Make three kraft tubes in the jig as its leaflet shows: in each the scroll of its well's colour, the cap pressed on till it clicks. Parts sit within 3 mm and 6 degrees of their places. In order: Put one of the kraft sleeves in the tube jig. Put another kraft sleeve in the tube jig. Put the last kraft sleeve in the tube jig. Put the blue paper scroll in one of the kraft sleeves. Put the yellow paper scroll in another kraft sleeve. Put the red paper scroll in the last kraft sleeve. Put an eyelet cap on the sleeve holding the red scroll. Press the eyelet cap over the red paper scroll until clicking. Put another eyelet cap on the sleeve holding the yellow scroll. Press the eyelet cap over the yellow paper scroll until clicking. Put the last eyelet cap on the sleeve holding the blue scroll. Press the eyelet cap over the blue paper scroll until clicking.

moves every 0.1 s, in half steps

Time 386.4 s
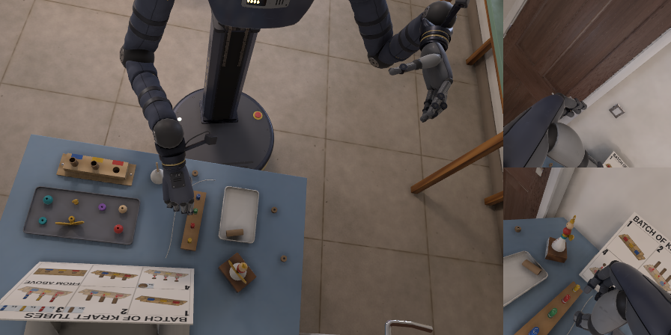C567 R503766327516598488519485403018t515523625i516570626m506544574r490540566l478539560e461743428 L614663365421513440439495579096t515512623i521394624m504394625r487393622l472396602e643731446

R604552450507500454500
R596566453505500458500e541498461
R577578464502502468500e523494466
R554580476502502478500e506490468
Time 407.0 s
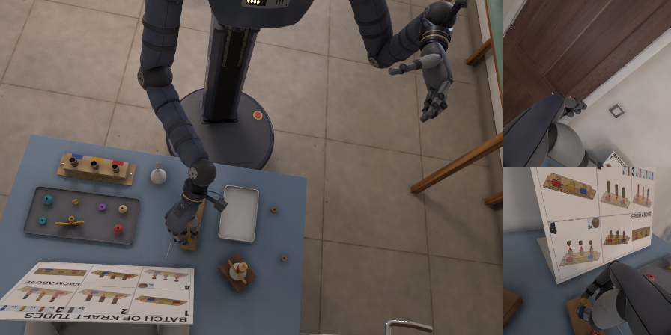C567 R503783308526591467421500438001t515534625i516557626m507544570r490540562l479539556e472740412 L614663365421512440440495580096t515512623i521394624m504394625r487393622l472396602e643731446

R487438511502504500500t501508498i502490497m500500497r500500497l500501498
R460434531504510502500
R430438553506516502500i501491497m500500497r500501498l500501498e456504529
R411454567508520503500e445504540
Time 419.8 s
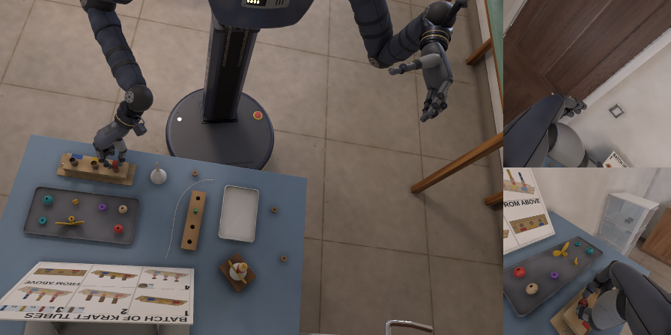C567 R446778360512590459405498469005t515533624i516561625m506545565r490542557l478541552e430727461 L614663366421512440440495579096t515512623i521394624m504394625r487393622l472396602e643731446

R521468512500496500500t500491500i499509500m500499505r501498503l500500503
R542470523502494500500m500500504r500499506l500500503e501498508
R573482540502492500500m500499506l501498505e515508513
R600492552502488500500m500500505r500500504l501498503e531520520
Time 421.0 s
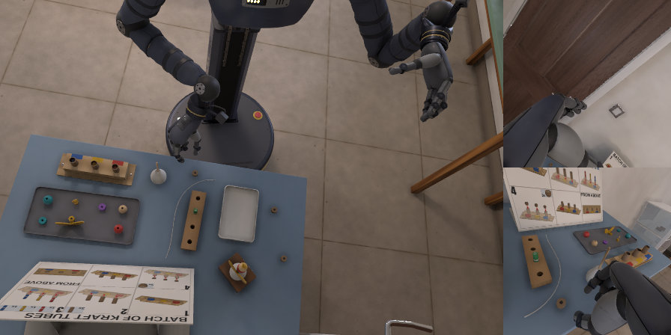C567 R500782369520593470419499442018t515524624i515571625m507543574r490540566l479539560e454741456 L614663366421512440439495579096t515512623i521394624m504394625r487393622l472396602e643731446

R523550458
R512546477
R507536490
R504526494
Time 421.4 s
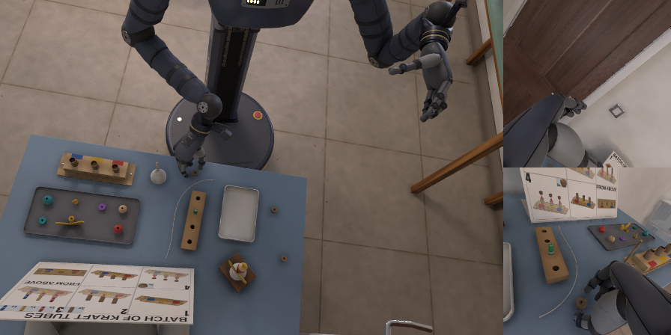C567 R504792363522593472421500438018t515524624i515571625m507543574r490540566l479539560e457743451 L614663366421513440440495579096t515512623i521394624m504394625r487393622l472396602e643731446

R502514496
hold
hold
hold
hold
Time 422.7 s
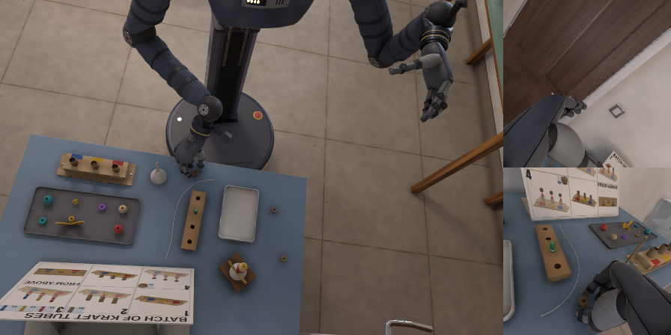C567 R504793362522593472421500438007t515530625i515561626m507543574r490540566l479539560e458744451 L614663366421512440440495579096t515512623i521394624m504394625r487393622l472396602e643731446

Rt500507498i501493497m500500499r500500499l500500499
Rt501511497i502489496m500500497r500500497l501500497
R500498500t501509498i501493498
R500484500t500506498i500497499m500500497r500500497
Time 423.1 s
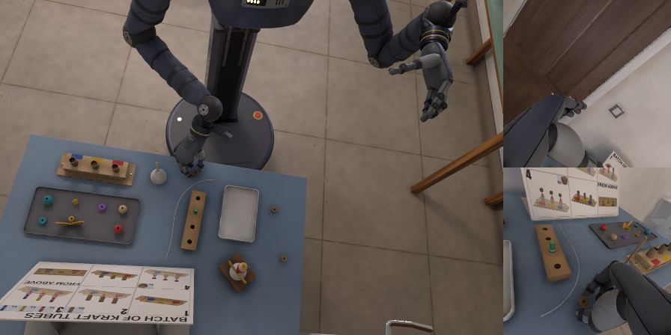C567 R504793362522593472421500438006t515531624i516560626m507544571r490540563l479539557e458744451 L614663366421512440440495579096t515512623i521394624m504394625r487393622l472396602e643731446

R500466502i500496499m500500497r500500497l500500498
R495448508502504502500t500505499m500500497l500500498e496498498
R488434521504512502500m500500497r500501498e500500504
R476426550508528503500t501505499i501494498l500501498e512502525
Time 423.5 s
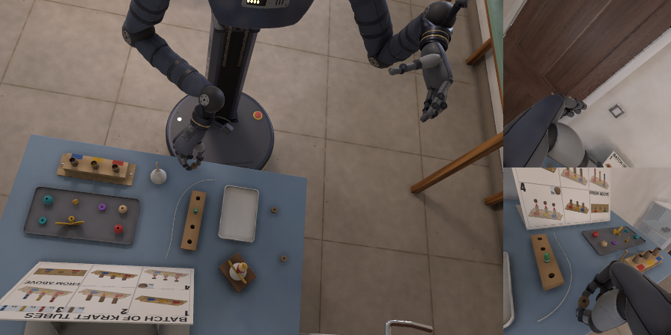C567 R502781366520594472418500443006t515531624i515560626m507544568r490541560l479540555e457743451 L614663365421512440440495580096t515512623i521394624m504394625r487393622l472396602e643731446

R458430573512542503500t501507498i501493498m500500498r500501498
R426450557514548505500t501508498i501492498m500501498r500501498l500501498
R394474526514548505500t501509497i501492497m500500497r500501498l500501498e522502530
R376492493514544505500t501510497i502490496m500500497r500501498e513502509
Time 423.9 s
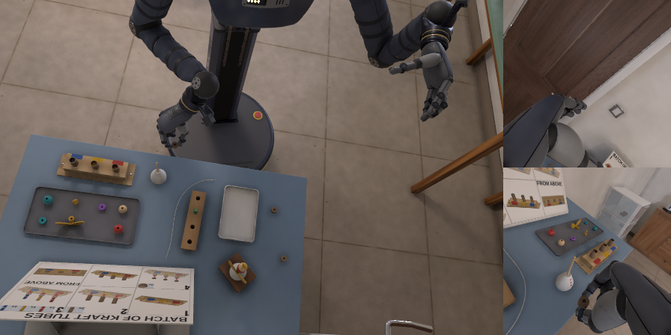C567 R485772376509597477403502474006t515531624i516560625m507544565r490542558l478541552e461744459 L614663366421512440440495580096t515512623i521394624m504394625r487393622l472396602e643731446

R370502468512538505500t501511497i502489496m500500498r500501498l500501498e495502482
R371506452510530505500e479500460
R377508451508526503500m500501499e473498454
R397506458506520502500r499501499e475496458
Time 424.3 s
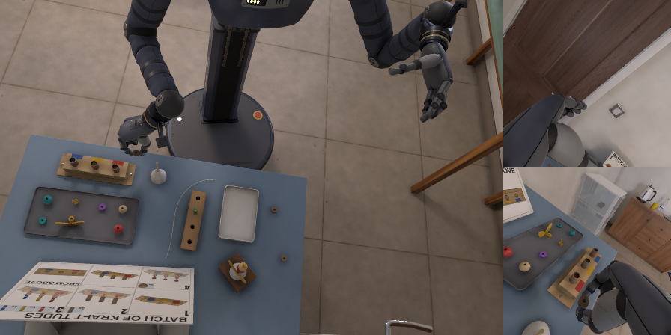C567 R458773367502598482400502495006t515531624i516560625m507545563r490543557l478542551e458744453 L614663365421513440440495579096t515512623i521394624m504394625r487393622l472396602e643731446

R420506468504516502500e480496466
R442506478502512502500
R457508487502508502500t501507498i501493498
R476504494t500504499i500496499m500500501r500500501l501500501
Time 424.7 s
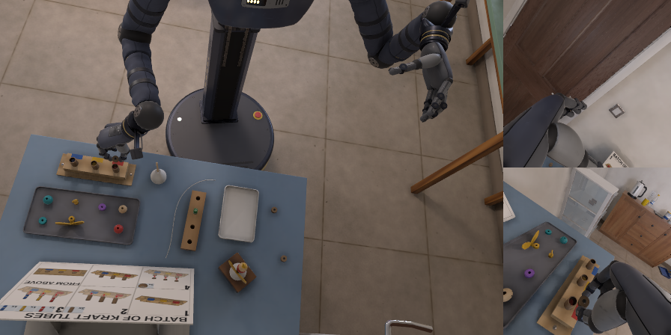C567 R446775363500599484400501503006t516531624i516560625m507545563r489543556l478542551e455743447 L614663366421512440440495579096t515512623i521394624m504394625r487393622l472396602e643731446

Rm500499502r500499502l501499502
Rm500499503
Rt501505499r500499502
R500502498
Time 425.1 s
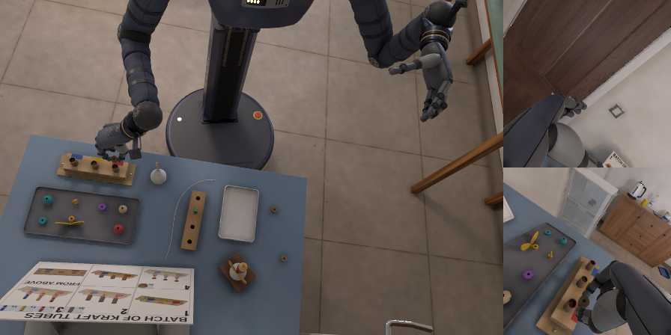C567 R446775363500599484400500503007t516531624i515560625m507544566r490542559l478541553e455743447 L614663366421512440440495579096t515512623i521394624m504394625r487393622l472396602e643731446

R501510488
R500516480
R499516484
R501512492
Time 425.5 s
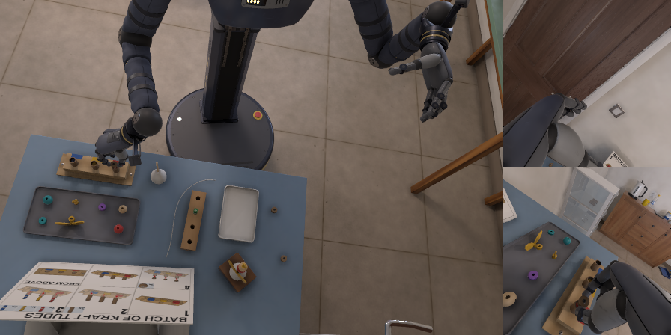C567 R446778360500599484400500503007t516531624i515560625m507544566r490542559l478541553e456743445 L614663365421513440440495579096t515512623i521394624m504394625r487393622l472396602e643731446

R500510498
R500506500498500500500
R500504500496500500500
R500504500492500499500
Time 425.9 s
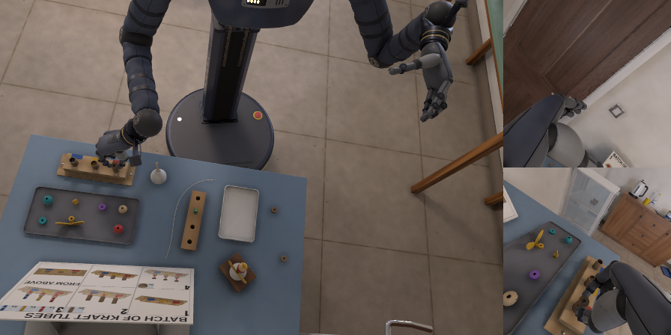C567 R446779359500598482400500503007t516531624i515560625m507544566r490542559l478541553e456743446 L614663366421512440440495579096t515512623i521394624m504394625r487393622l472396602e643731446

R500504502484500501500
R500504504478500500500
R499506508476500500500
R501506508478500500500e497494540
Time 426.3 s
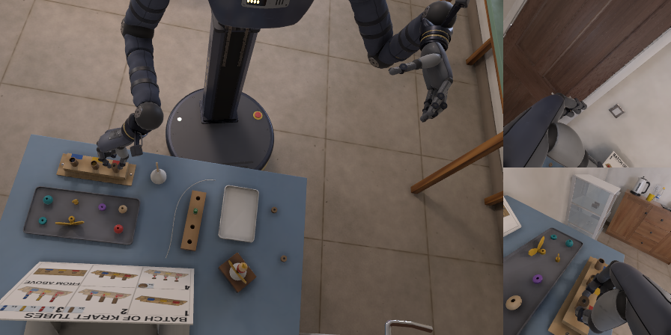C567 R446780360500595468400501503007t516531624i515560625m507544566r490542559l478541553e456743453 L614663366421512440440495580096t515512623i521394624m504394625r487393622l472396602e643731446

R502504506486502501500
R500502500
R500502498
hold
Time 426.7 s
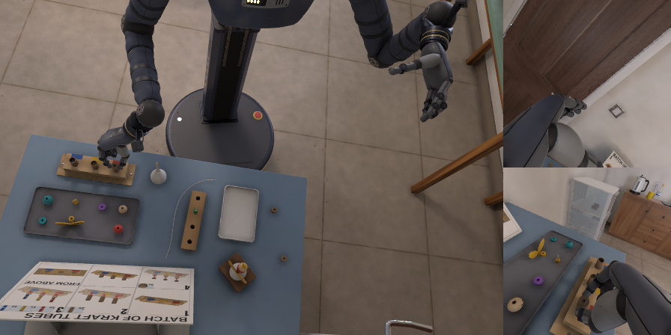C567 R446781360499593464400500504006t516531624i515560625m507544566r490542559l478541553e456742456 L614663365421512440440495579096t515512623i521394624m504394625r487393622l472396602e643731446

hold
R500502502t500504499i501496499m500500501l500500501
R500504500t500501500i500499500
Rt500499500i500501500m500500499l500500499
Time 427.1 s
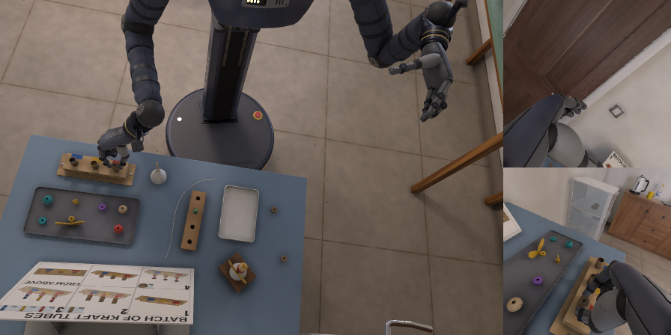C567 R446781360499593464400500504007t516530624i516561626m507544566r490542559l478541554e456742456 L614663366421512440440495580096t515512623i521394624m504394625r487393622l472396602e643731446

R500502500t500498500i499502500m500500499l500500499
R500500500t500496500i500503500
R498496500t500495500i500504500
R500490500t500495500i500507500m500500502r500499503l501499502
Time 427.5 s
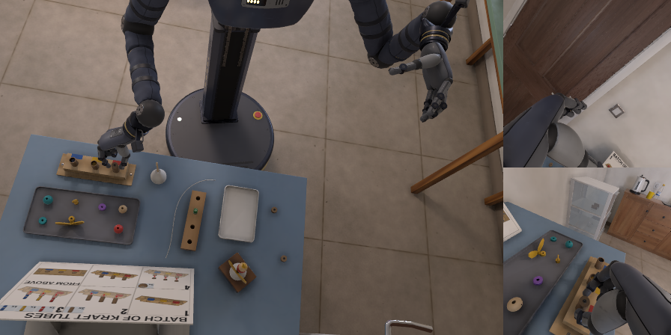C567 R446780360499593464400500503013t516526624i515565626m507544565r490542559l478541553e456742456 L614663366421512440440495580096t515512623i521394624m504394625r487393622l472396602e643731446

R500484500r500499505l501498503
R504478500500500496500i500504500m500497505l501498503
R510476499501500492500m499500506r500499503l501499503
R520480500499500486500i500501500m499500506r500500502
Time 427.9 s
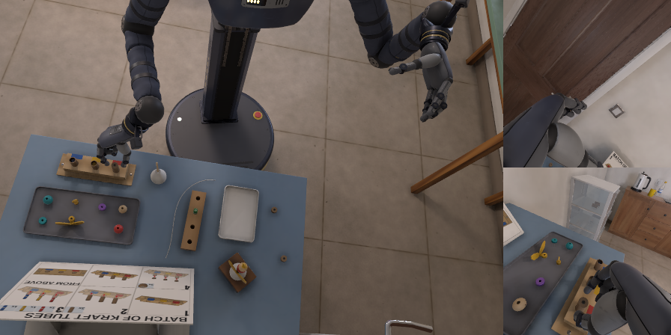C567 R448776360503593464400504503017t516524624i515570626m506543571r490540564l479538557e456743455 L614663366421512440440495579096t515512623i521394624m504394625r487393622l472396602e643731446

R526488500499500482500r500500502l500500502
R520498500499500486500t499500500
R510506501l500500501
R504512500l500500501
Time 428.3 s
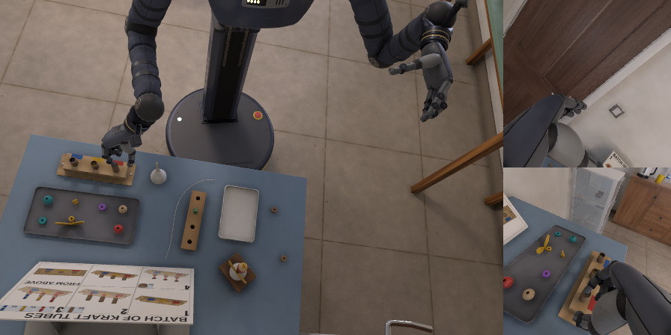C567 R451776360510592463401512503018t515524624i515571626m506543574r490541566l478538558e459743455 L614663366421512440440495579096t515512623i521394624m504394625r487393622l472396602e643731446

R500516500
R498518500l500501501e494498502
R498524502502498498500i499501500
R500526500
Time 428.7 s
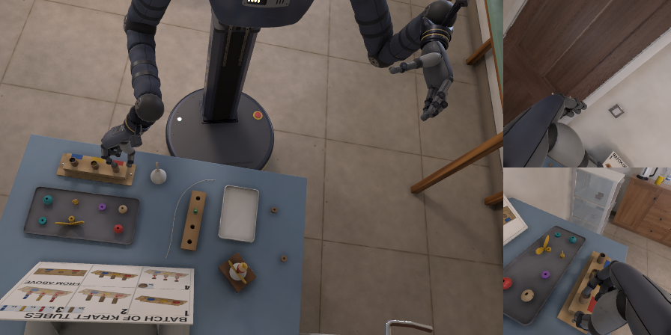C567 R450777360509592462401511503016t515524624i516567624m506543574r490541566l478539559e458743456 L614663366421512440440495580096t515512623i521394624m504394625r487393622l472396602e643731446

R502528500i498504501
R504528500l501500500
Ri498507502
Ri497508503
Ri497509503
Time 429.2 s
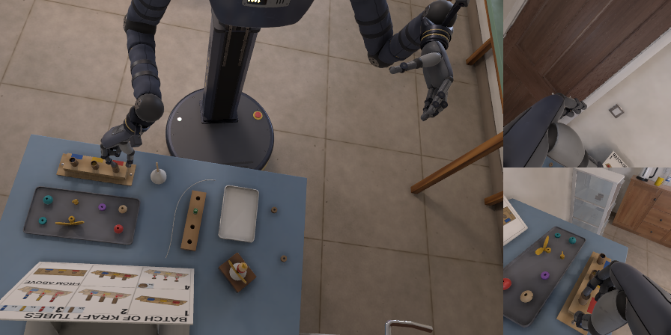C567 R450777360508592462401510503016t515524624i516566624m506543574r490541566l479539559e457743456 L615663366421512440440495580096t515512623i521394624m504394625r487393622l472396602e643731446

R506524500i497510503
R506512500504500494500i497511502
R508496501i497512502
R506480498
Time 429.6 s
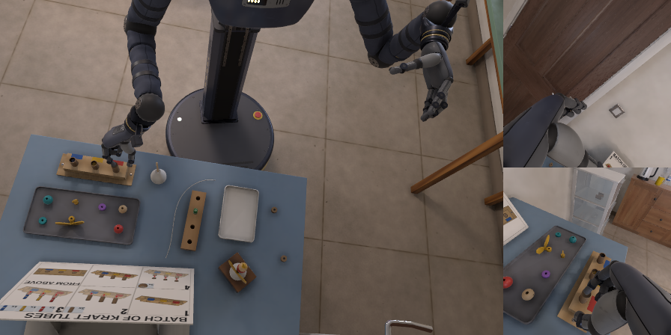C567 R451776360510592463401511503019t515524624i514572626m506543574r490541566l479539559e458743455 L614663366421512440439495579096t515512623i521394624m504394625r487393622l472396602e643731446

R504466498500498498500
R516448497498492498500i501497499e491498487
R536440495498486500500i501493499e490498479
R567436485498474502500i501494499e496500470
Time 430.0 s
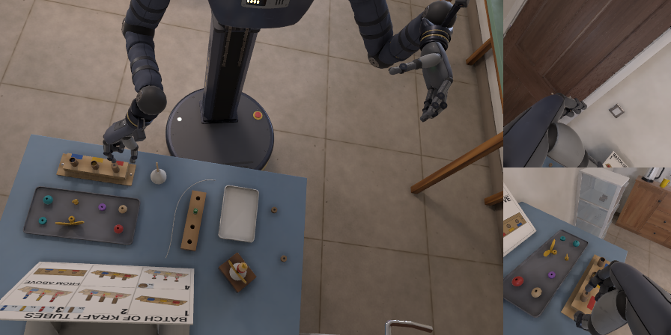C567 R455766359512592463401512497020t515524624i514574626m506543574r490541566l479539559e457743452 L614663366421512440440495579096t515512623i521394624m504394625r487393622l472396602e643731446

R594436477498462502500i501496499e503502460
R614450475496456500500e509504457
R622466473496452500500
R624482473496450502500
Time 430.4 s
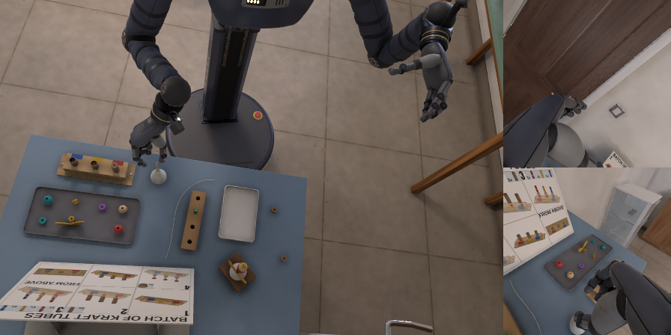C567 R478755354522592466406511467018t515524624i515570625m506543574r490541566l479539559e459744443 L614663365421512440439495579096t515512623i521394624m504394625r487393622l472396602e643731446

R627492471494450502500
R629502472494450502500e521504459
R629510470494450500500e521502455
R627518469496450500500e525500458
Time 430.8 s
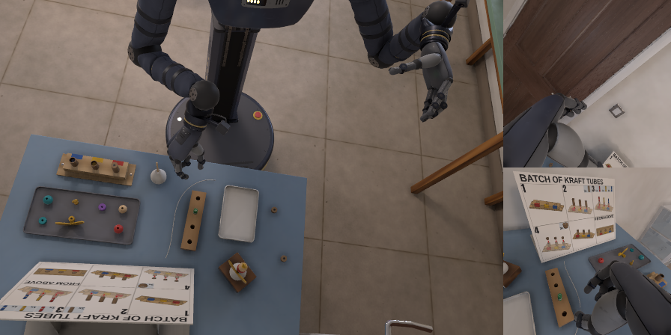C567 R506755348531591473424507436018t515524624i515570625m506543574r490541566l479539559e464745434 L614663366421512440439495579096t515512623i521394624m504394625r487393622l472396602e643731446

R627526471496450500500e529500460
R625532471494450502500e529498460
R622540473494452500500e531498460
R620548473496454500500e518488443
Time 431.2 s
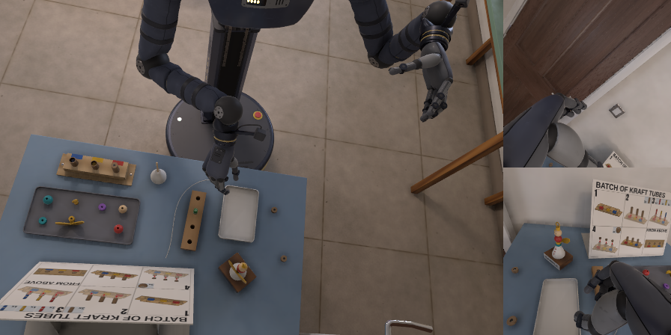C567 R533761342538591482452504413018t515524624i515570625m506543574r490541566l479539559e471745425 L614663366421512440439495579096t515512623i521394624m504394625r487393622l472396602e643731446

R616558475496458500500e519484437
R608570474496460500500e517478435
R600580477496464500500e526480444
R578584482498472500500e533488464
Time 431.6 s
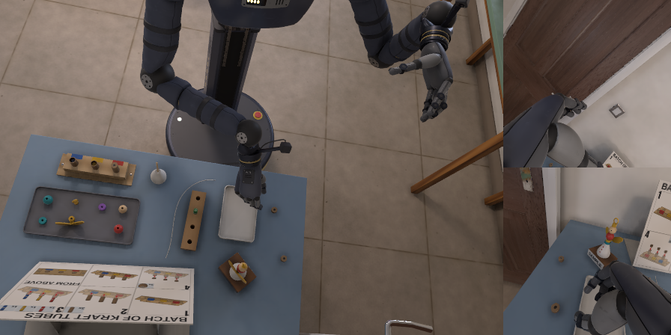C567 R556776337541591492479501402018t515524624i515570625m506543574r490541566l479539559e475741411 L614663365421513440439495579096t515512623i521394624m504394625r487393622l472396602e643731446

R559582488498480498500e537496483
R539568493498490498500e533500494
R524552498
R516538499
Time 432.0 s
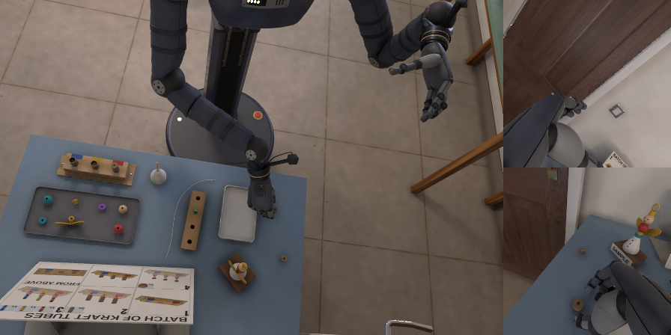C567 R566790335542591495489500401018t515524624i515570625m506543574r490541566l479539559e482740409 L614663366421512440439495579096t515512623i521394624m504394625r487393622l472396602e643731446

R512528499
R506516498
hold
hold
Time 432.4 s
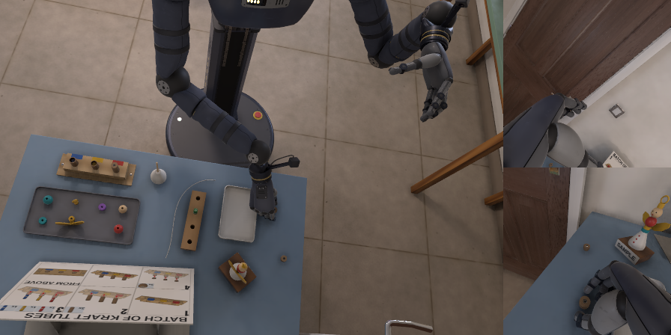C567 R568793335542591495488500401018t515524624i515570625m506543574r490541566l479539559e485740409 L614663366421512440440495579096t515512623i521394624m504394625r487393622l472396602e643731446

R496502500t501503500i500497500
Rt500504500i500496500
R496502500
Rt499504500i499496500
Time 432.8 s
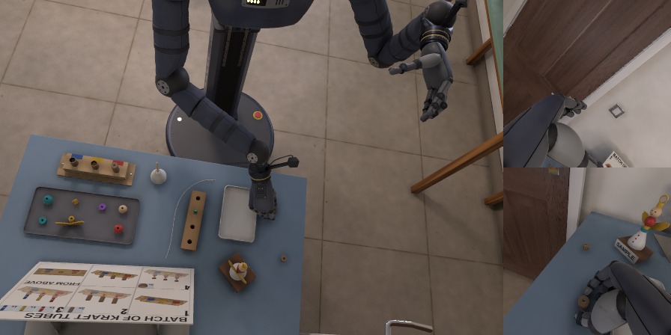C567 R567794335542591495488500401014t516527624i515567625m506543574r490541566l479539559e485740410 L614663366421512440440495579096t515512623i521394624m504394625r487393622l472396602e643731446

Rt499504500i500496500
Rt499504500i500496500
Rt499505500i500495500
Rt499505500i500496500
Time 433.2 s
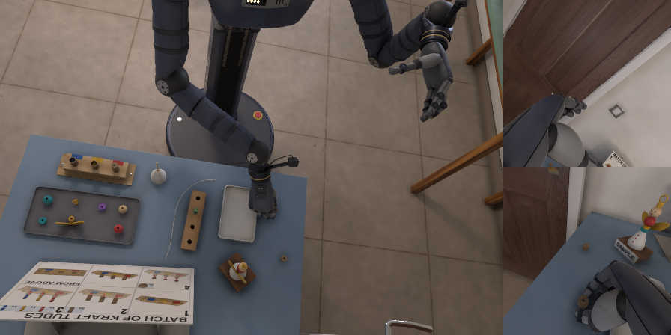C567 R567793335542591495488500401008t516530625i515562625m506543574r490541566l479539559e484740410 L614663366421512440440495579096t515512623i521394624m504394625r487393622l472396602e643731446

Rt499505500i500495500
R500500500t499502499i500498499
R500486500t499506498i501494498m500500499r500500499l500500499
R496466500500502500500t500510497i502491497m500500497r500500497l500500497
